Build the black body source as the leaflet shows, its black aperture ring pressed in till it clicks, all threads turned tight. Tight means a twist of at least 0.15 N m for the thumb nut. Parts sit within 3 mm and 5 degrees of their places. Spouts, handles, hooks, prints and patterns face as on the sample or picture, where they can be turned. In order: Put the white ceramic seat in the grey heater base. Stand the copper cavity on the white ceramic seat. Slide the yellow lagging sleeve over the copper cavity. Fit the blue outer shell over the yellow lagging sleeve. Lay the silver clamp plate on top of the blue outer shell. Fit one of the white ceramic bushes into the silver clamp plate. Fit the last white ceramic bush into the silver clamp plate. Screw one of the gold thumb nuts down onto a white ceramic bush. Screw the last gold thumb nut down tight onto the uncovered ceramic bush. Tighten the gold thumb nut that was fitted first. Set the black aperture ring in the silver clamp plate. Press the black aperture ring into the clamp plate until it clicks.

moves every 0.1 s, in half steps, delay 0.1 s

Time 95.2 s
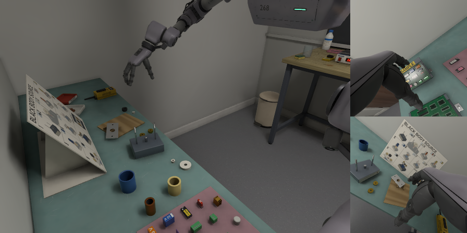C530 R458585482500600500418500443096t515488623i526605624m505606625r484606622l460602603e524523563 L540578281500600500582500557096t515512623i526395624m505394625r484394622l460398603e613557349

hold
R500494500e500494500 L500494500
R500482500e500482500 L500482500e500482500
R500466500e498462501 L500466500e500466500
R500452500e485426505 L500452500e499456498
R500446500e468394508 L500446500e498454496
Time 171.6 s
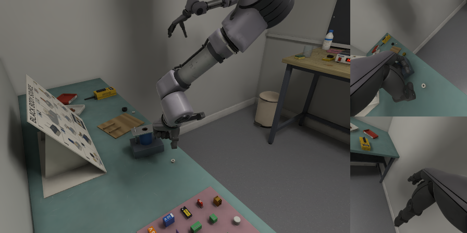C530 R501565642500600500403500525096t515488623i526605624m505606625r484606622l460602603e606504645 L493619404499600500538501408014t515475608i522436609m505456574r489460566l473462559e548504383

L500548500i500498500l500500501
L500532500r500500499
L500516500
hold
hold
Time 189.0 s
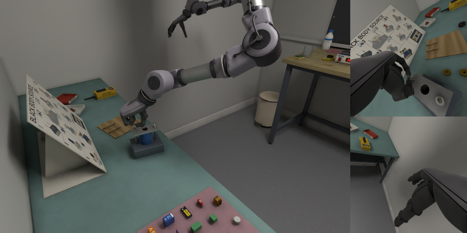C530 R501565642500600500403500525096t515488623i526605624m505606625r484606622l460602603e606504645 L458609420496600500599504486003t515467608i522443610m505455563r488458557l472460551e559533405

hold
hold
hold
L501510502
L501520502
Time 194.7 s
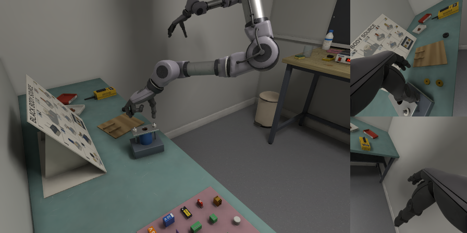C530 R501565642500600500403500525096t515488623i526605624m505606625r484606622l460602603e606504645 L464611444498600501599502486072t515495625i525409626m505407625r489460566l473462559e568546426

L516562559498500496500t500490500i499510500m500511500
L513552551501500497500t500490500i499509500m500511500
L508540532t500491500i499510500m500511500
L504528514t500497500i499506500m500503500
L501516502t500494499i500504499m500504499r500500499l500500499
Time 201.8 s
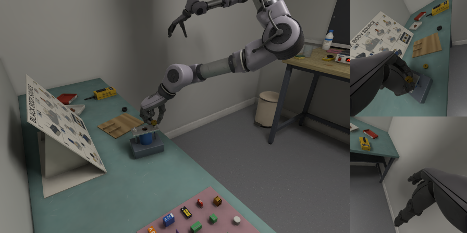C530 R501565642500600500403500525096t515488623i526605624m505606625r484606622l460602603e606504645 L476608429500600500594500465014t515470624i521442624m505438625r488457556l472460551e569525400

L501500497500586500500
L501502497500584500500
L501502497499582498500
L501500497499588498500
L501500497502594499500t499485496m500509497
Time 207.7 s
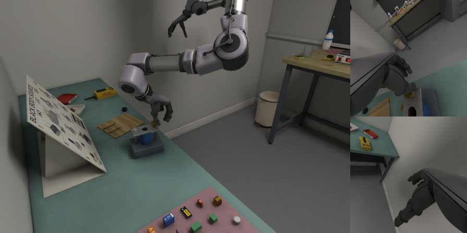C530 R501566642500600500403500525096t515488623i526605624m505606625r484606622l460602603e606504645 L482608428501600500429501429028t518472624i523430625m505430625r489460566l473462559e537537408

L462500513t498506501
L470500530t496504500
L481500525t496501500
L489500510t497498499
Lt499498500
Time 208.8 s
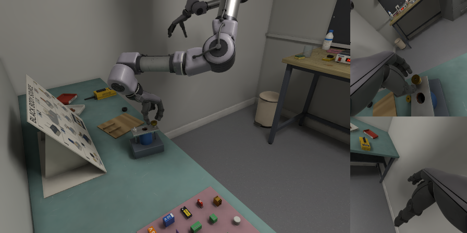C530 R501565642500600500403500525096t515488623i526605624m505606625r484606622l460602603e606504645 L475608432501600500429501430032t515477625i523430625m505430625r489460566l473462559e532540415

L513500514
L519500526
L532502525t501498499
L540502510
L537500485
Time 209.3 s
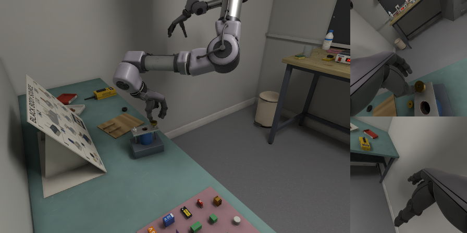C530 R501565642500600500403500525096t515488623i526605624m505606625r484606622l460602603e606504645 L480608437500600500429500430032t513477624i523430625m505430625r489460566l473462559e538540413

L525500464t503499500
L502500457
L481500460t503504501
L466500479
L460500494t499506501
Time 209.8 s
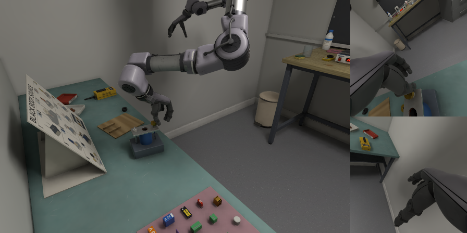C530 R501566642500600500403500525096t515488623i526605624m505606625r484606622l460602603e606504645 L484608429501600500429501430028t518473624i523430625m505430625r489460566l473462559e539536408

L465500514t497504501
L474500530
L494500538t496499500
L512500536
L532500525t499496499
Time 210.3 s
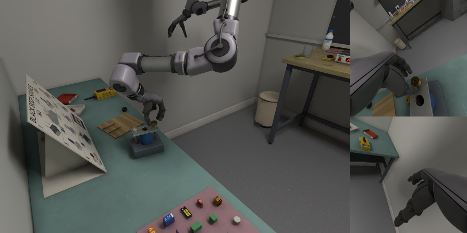C530 R501565642500600500403500525096t515488623i526605624m505606625r484606622l460602603e606504645 L477608434500600500429501430036t514481625i523430625m505430625r489460566l473462559e534541415

L540500510
L537500485t502496499
L524500467
L502500457t503501500
L481502460
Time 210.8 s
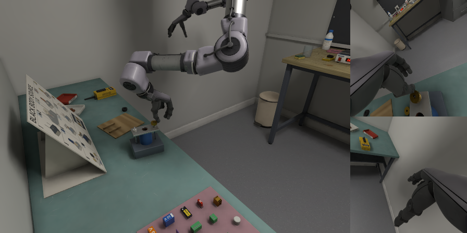C530 R501565642500600500403500525096t515488623i526605624m505606625r484606622l460602603e606504645 L485608434501600500429501430028t513473623i523430625m505430625r489460566l473462559e540538409

L465500477t501506502
L459500493t499507502
L462500513t498506501
L470500530
L482500524t497500500
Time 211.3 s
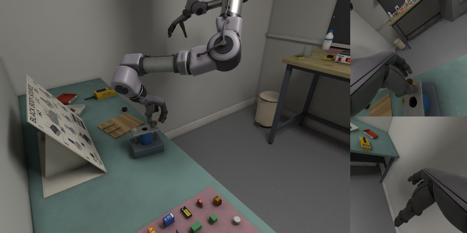C530 R501566642500600500403500525096t515488623i526605624m505606625r484606622l460602603e606504645 L478608429501600500429501429035t517480625i523430625m505430625r489460566l473462559e534538411

L489498510t498498500
Lt499497500
hold
Lt501498500
hold
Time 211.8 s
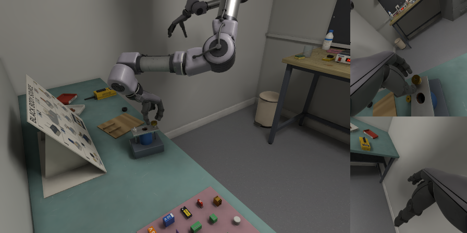C530 R501565642500600500403500525096t515488623i526605624m505606625r484606622l460602603e606504645 L475608432501600500429501430032t515477625i523430625m505430625r489460566l473462559e532540415

hold
L504502498
L507502501
L511500515
L517500527t500499499
L530502526
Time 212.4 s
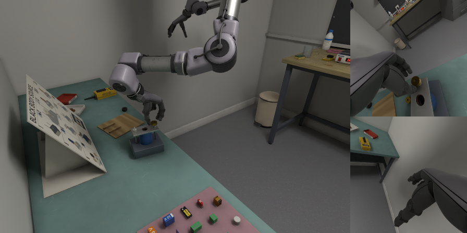C530 R501565642500600500403500525096t515488623i526605624m505606625r484606622l460602603e606504645 L476608433500600500429500430034t515479625i523430625m505430625r489460566l473462559e533540414

L541502512
L536500488
L527500468t502500500
L506500457
L488500459t502504501
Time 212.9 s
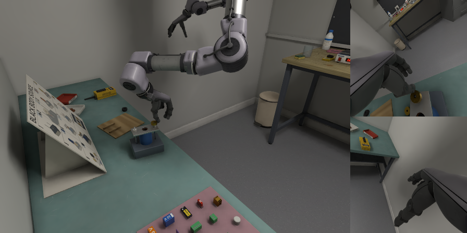C530 R501565642500600500403500525096t515488623i526605624m505606625r484606622l460602603e606504645 L485608434500600500429501430028t514473623i523430625m505430625r489460566l473462559e540538410

L468500473
L462500489t499505501
L461500507t498505501
L468498526
L486500535t497501500
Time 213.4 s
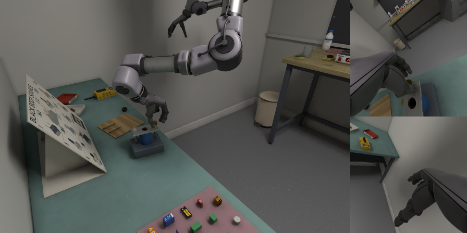C530 R501566642500600500403500525096t515488623i526605624m505606625r484606622l460602603e606504645 L479608429501600500429501429034t518479625i523430625m505430625r489460566l473462559e534538411

L506500537t498498500
L522500529
L533500520t500495499
L539502497
L537500480t502497499
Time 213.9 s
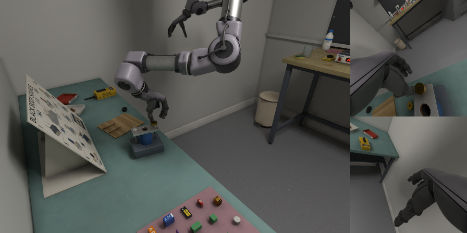C530 R501565642500600500403500525096t515488623i526605624m505606625r484606622l460602603e606504645 L481608437500600500429500430033t513478624i523430625m505430625r489460566l473462559e539540413

L529498482
L518494496
L491496519
L468498530
L451500518t500501501
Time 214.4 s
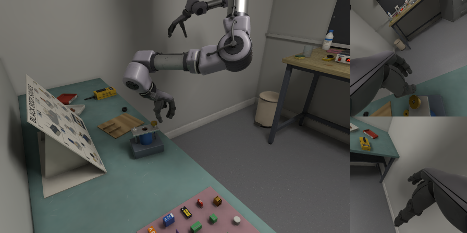C530 R501566642500600500403500525096t515488623i526605624m505606625r484606622l460602603e606504645 L486608436501600500429500430031t515476624i523430625m505430625r489460566l473462559e541538410

L447500496
L460500470
L478502462
L493502470
L499502487
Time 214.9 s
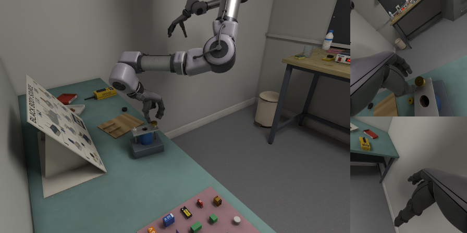C530 R501565642500600500403500525096t515488623i526605624m505606625r484606622l460602603e606504645 L475608434501600500429501429032t515477625i523430625m505430625r489460566l473462559e532541415

hold
hold
hold
L501482502500498500500t500501500i500498501m500499500
L499466503500492500500t500502500m500498500
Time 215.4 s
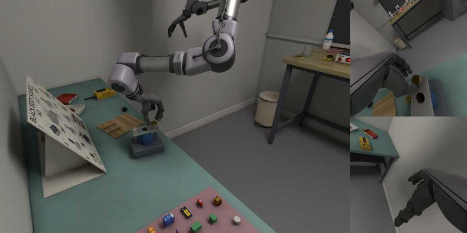C530 R501565642500600500403500525096t515488623i526605624m505606625r484606622l460602603e606504645 L475608432501600500429501429032t515477625i523430625m505430625r489460566l473462559e532540415

L495474503498482501500i500498500
L490492507500472500500
L491504509500466500500
L490504507501462502500
L491504509501462502500
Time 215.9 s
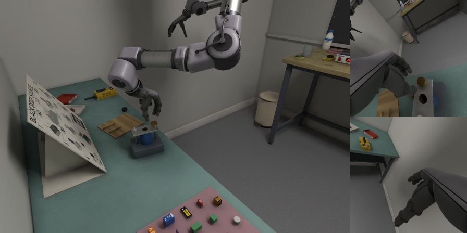C530 R501565642500600500403500525096t515488623i526605624m505606625r484606622l460602603e606504645 L473604434500600500447500415036t515479625i523427625m505428626r489460566l473462559e534536409

L491504509500464500500
L489506510500462500500
L491506509501462502500
L491504509501464502500
L491504509500464500500
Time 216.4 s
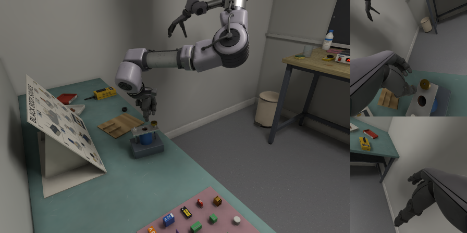C530 R501565642500600500403500525096t515488623i526605624m505606625r484606622l460602603e606504645 L471605436500600500479500402036t515479625i523427625m505428626r489460566l473462559e538533404

L491504509500462500500
L491506509501464502500
L491506509501464502500
L491504509501464502500
L491504509500462500500
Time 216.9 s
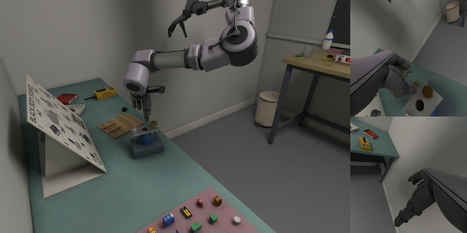C530 R501565642500600500403500525096t515488623i526605624m505606625r484606622l460602603e606504645 L468606439500600500516500401036t515479625i523427625m505428626r489460566l473462559e543531401

L491504509500462500500
L489504510501464502500
L491506509501464502500
L491506509500462500500
L491506509500464500500
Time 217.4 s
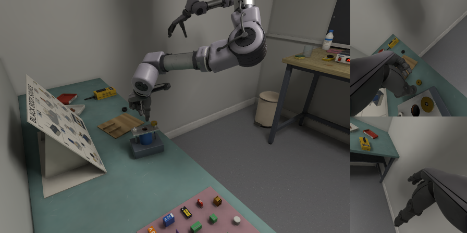C530 R501565642500600500403500525096t515488623i526605624m505606625r484606622l460602603e606504645 L466608441500600500546500411036t515479625i523427625m505428626r489460566l473462559e548532402

L491504509500464500500
L491504509500462500500
L491504509498462501500
L492506511498462501500
L492506511501464502500
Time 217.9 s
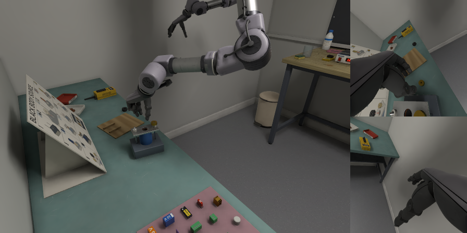C530 R501565642500600500403500525096t515488623i526605624m505606625r484606622l460602603e606504645 L463609443500600500576500435036t515479625i523427625m505428626r489460566l473462559e556538410

L491506509501462502500
L490506507498462501500
L489506510498464501500
L489512510500464500500
L491524509500466500500
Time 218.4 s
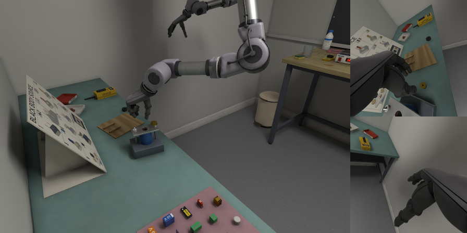C530 R501565642500600500403500525096t515488623i526605624m505606625r484606622l460602603e606504645 L460610446500600500592500461036t515479625i523427625m505428626r489460566l473462559e560544420

L494544507500476500500
L497562504500486500500
L498556501498494501500
L500538500498498501500
L500518500
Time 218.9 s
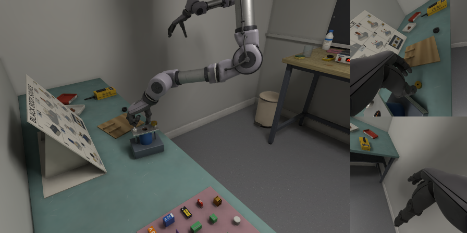C530 R501565642500600500403500525096t515488623i526605624m505606625r484606622l460602603e606504645 L459623447500600500597500476036t515479625i523427625m505428626r489460566l473462559e560551433

hold
hold
hold
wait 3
L500516500
L500534500
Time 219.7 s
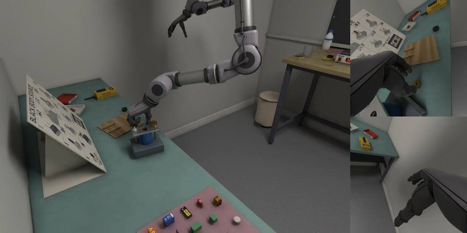C530 R501565642500600500403500525096t515488623i526605624m505606625r484606622l460602603e606504645 L459625447500600500597500476036t515479625i523427625m505428626r489460566l473462559e559551434

L501542502
L500540500
L500534500
L500526500
hold
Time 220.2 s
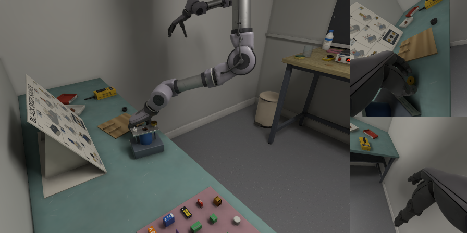C530 R501565642500600500403500525096t515488623i526605624m505606625r484606622l460602603e606504645 L459634447500600500597500476036t515479625i523427625m505428626r489460566l473462559e556553438

L500504500
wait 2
Lt500496500i500501500m500502500
Lt500493500i500505500m500505500
Lm500505500
Lt500493500i500505500m500506500
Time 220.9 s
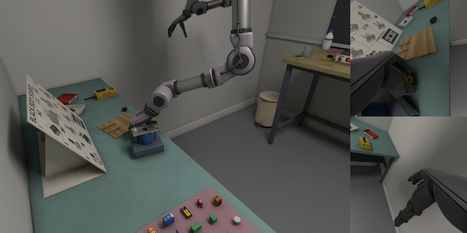C530 R501565642500600500403500525096t515488623i526605624m505606625r484606622l460602603e606504645 L459635447500600500597500476028t515475625i522431625m505432626r489460566l473462559e556553438

Lt500493499i500505500m500506500
Lt500493499i500505500m500506500
Lt500494500i500505500m500506500
Lt501500500i500505500m500501500
Lt500500499i500505500m500500499
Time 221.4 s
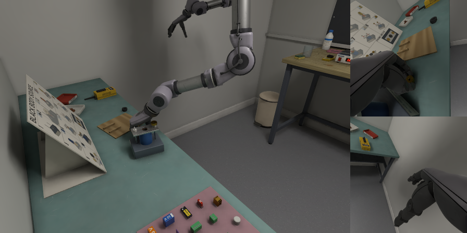C530 R501565642500600500403500525096t515488623i526605624m505606625r484606622l460602603e606504645 L459635447500600500597500476018t515471625i522438626m505438626r489460566l473462559e556553438

Lt501493498i500502499m500504498
Lt501485496i500503498m500508497r500500498l500500498
Lt501483496i500504498r500500497
L498498501t501482495i500506498m500508497r500500497l500500497
L498484501t501482495i499508498m500509497r500500497
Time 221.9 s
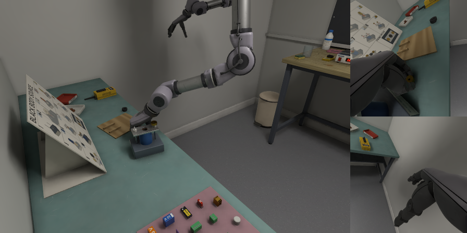C530 R501565642500600500403500525096t515488623i526605624m505606625r484606622l460602603e606504645 L459635447500600500597500476016t515469624i522438625m505438626r489460563l473462557e556553438

L500464500m500510496r500500497l500500498
L501442497t502482494r500500497l500500498
L499428494i499509497m500511495r500500497l500500498
L498420481r500499497l500499498
L498420468
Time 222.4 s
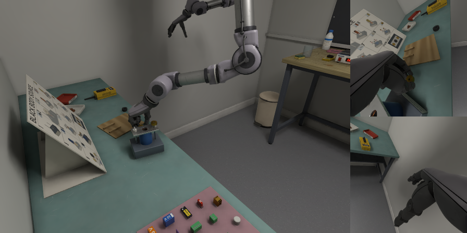C530 R501565642500600500403500525096t515488623i526605624m505606625r484606622l460602603e606504645 L459620445500600500597500476016t515469624i522438625m505438626r488459558l473462554e560550430

L498426448t501482494r500499498l500499498
L496434435502502499500
L496438425
L497446422500502500500r500499499l500499499
L498464435500502500500
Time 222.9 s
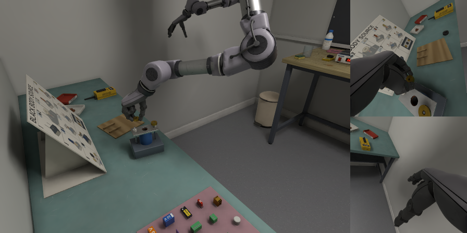C530 R501565642500600500403500525096t515488623i526605624m505606625r484606622l460602603e606504645 L458604430500600500597500475016t515469624i522438625m505438626r488458556l473461552e559537409

L497484451500502500500
L497506470
L500518487
L502516499
hold
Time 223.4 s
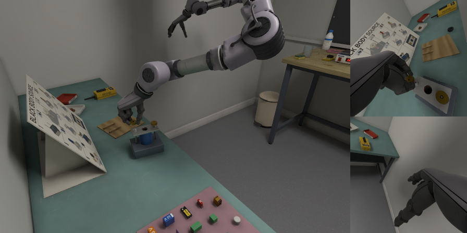C530 R501565642500600500403500525096t515488623i526605624m505606625r484606622l460602603e606504645 L458603421500600500597500474016t515469624i522438625m505438626r488457556l472460551e556526397

L498500501
hold
hold
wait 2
L502508499
L503516501
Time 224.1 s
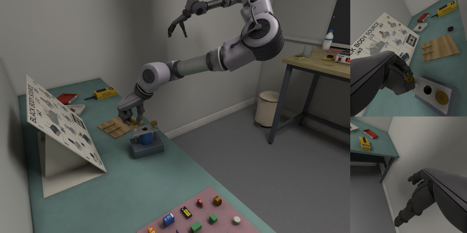C530 R501565642500600500403500525096t515488623i526605624m505606625r484606622l460602603e606504645 L458603421500600500597500474016t515469624i522438625m505438626r488457556l472460551e556526397

L503516501
L500512500
hold
hold
hold
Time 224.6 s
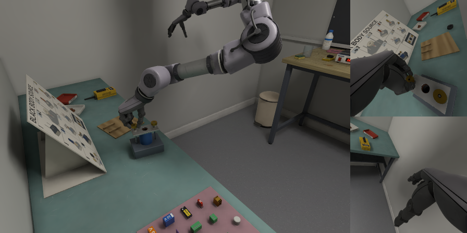C530 R501565642500600500403500525096t515488623i526605624m505606625r484606622l460602603e606504645 L458606421500600500597500474016t515469624i522439625m505438626r488457556l472460551e556529400

hold
L500502500
L500506500
L501508502
L500506500500506500500
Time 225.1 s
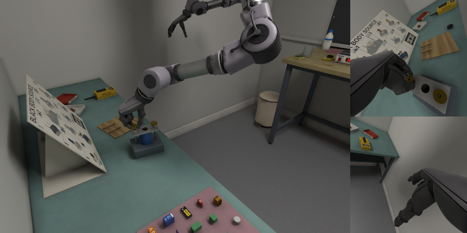C530 R501565642500600500403500525096t515488623i526605624m505606625r484606622l460602603e606504645 L458607421500600500597500474016t514469624i522439625m505438626r488457556l472460551e556529400

L500504500500534500500
L502504499499564498500
L502502499499580498500
L502502499500582500500
L502502499502584499500m500509497
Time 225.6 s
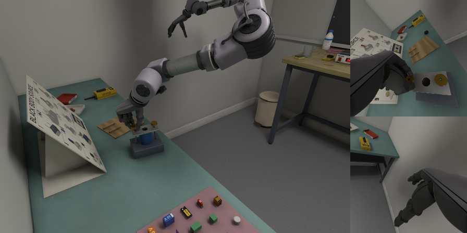C530 R501566642500600500403500525096t515488623i526605624m505606625r484606622l460602603e606504645 L458608421500600499570500429015t515470624i522439625m505439625r488457556l472460551e546523394

L502502499501592497500
L502502499502596499500
L500502500502598499500
L499502498501598497500
L499502498499596498500
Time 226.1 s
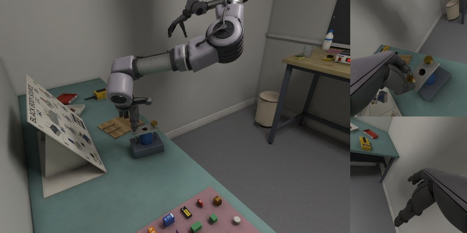C530 R501566642500600500403500525096t515488623i526605624m505606625r484606622l460602603e606504645 L459607420499600501492500400015t515469624i522439625m505439626r488457556l472460551e528530404

L500502500499578498500
L500500500498540496500
hold
L501502502
hold
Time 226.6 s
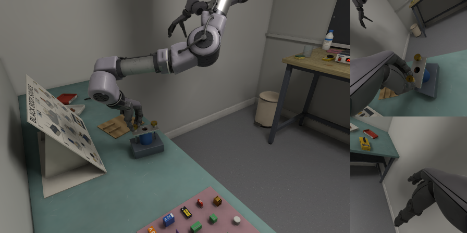C530 R501565642500600500403500525096t515488623i526605624m505606625r484606622l460602603e606504645 L459607420500600501458501409015t515469624i522439625m505439626r488457556l472460551e519534412

Lt500489497i500505498m500505498
Lt500499500i500501500m500501500
Lt500501500i500499500m500499500
Li500499500
Li500499500m500499500
Lt500500499i500498500m500498500
Lt500504500i500495500m500495500
Lt500507499i501493500m500492499r500502504l500501504
